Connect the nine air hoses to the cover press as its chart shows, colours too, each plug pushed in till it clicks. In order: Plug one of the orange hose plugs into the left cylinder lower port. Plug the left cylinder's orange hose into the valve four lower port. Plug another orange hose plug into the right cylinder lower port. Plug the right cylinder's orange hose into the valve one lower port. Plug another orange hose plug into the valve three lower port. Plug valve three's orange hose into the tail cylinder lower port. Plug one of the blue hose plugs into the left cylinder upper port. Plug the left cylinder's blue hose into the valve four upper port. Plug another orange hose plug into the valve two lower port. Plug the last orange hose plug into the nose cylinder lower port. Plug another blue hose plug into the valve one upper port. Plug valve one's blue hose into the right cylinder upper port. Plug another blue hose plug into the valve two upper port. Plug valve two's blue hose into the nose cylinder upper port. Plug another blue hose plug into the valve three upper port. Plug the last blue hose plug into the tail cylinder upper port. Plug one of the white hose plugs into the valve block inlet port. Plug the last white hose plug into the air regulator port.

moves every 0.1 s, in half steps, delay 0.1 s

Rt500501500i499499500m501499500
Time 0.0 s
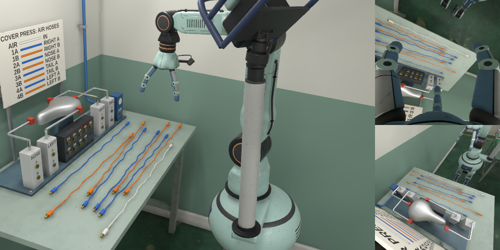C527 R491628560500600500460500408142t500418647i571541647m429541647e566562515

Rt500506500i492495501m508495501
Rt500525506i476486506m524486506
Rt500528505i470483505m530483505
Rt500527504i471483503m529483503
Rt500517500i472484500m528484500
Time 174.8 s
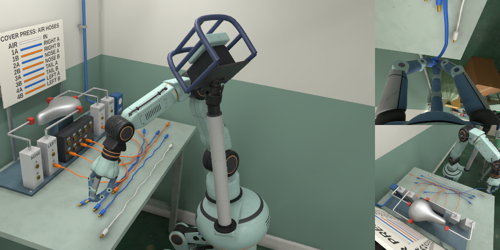C527 R444702486473593474570500429005t500478645i504501648m494500649e521621562

hold
hold
R495500481
R487498457
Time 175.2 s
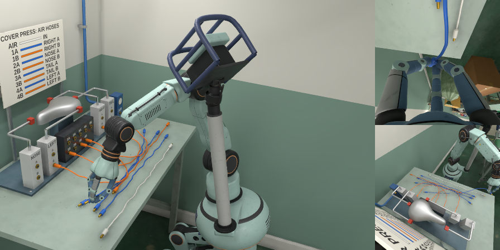C527 R443702485473593473570500429005t500478645i504501648m494500649e520622562

R472498437
R455496428
R434494445498508502500
R421492473497518504500
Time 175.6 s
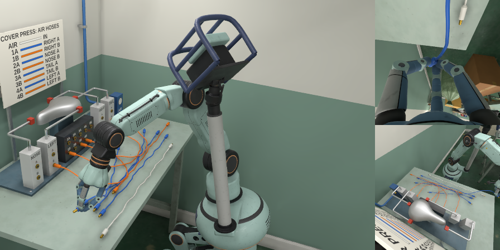C527 R436701471473593474570500428005t500478645i504501648m494500649e513627552

R420490515497524506500
R425492549497528506500
R438492569495530505500
R451494579497530506500
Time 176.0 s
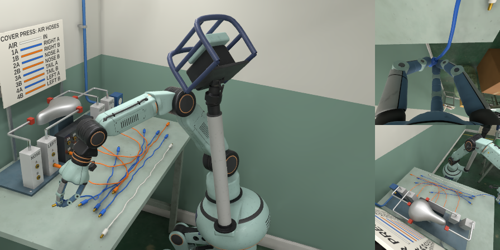C527 R419699476466591477555500416005t500478645i504501648m494500649e506633547

R461496587499528506500
R467500590499528506500
R471500592497530504500
R475502589499530504500
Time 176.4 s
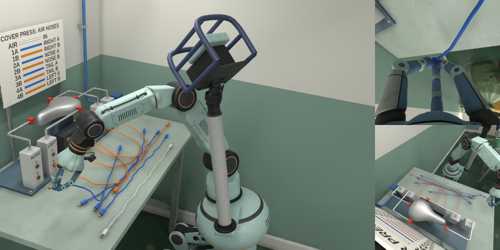C527 R410699496459590484535499406005t500478645i504501648m494500649e506630554

R479504592501530504500
R481504594499530506500
R483508592499528506500
R483510592501528504500
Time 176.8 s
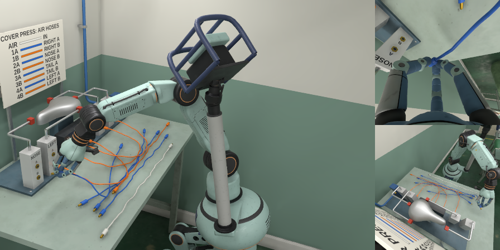C527 R405699516453588493513499401005t500478645i504501648m494500649e509628561

R483512592501530504500
R483516592501530504500
R481520590501530504500
R480526588501528504500
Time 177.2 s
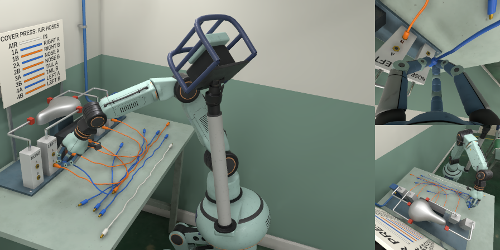C527 R400703537450586504491499400005t500478645i504501648m494500649e510626566

R477528579501524504500
R477530569501518504500
R477530553502510502500
R480524537
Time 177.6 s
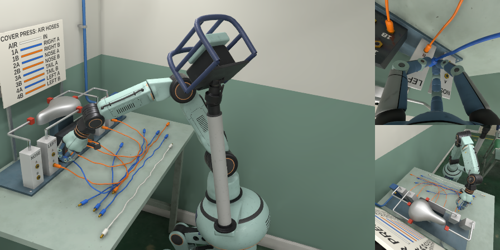C527 R395709554448585512475499403005t500478645i504501648m494500649e507628569

R486516522
R492508509
R497504504
hold
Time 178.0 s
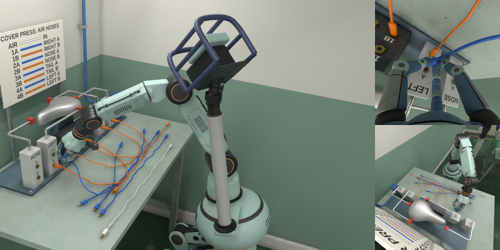C527 R392712558448585513475499403005t500478645i504501648m494500649e504630570

R500500500
hold
hold
R496492499502498500500
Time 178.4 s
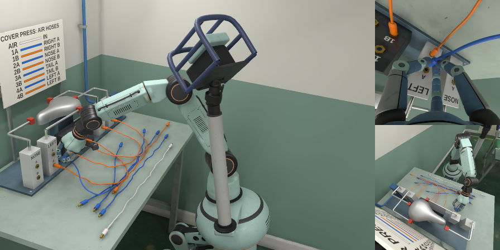C527 R392712558448585513475499403005t500478645i504501648m494500649e504630570

R490486500502496500500
R488490502502496500500
R489498502
R489502502
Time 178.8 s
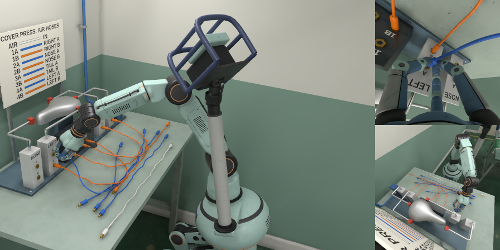C527 R390710558448584513477500403005t500478645i504501648m494500649e504630570

R489500504
R489500504
R489500502
R487502504
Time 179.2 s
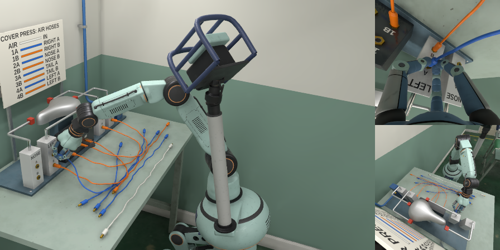C527 R388710559448584513477500403005t500478645i504501648m494500648e502631570

R485502506
R485504506
R485502506
hold
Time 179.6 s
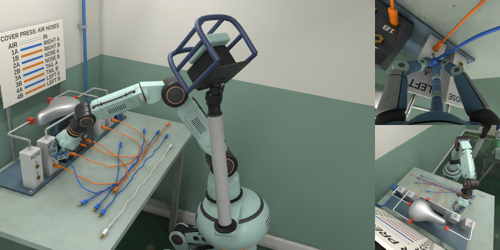C527 R387711559448585513477501403005t500478645i504502648m495500648e500633570

hold
R491504503t500523488
R494502501m537481465
R496502501
hold
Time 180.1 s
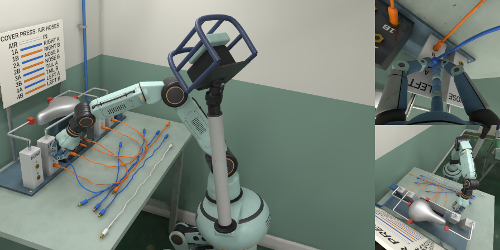C527 R386711559448585513477501403005t500479644i504502648m495500648e500633570

hold
Rt500488500i495498496m505499496
Rt500487499i504504500m496505500
Rt500488498i504504500
Rt500489500i501502499m499503499
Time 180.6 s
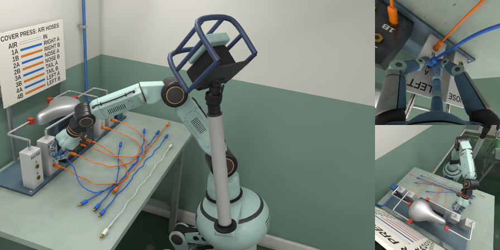C527 R386711559448584513477500403011t500472644i506502648m494501648e500633570

R500500500t500497502
Rt500501503
Rt500504502i499500499m501500499
hold
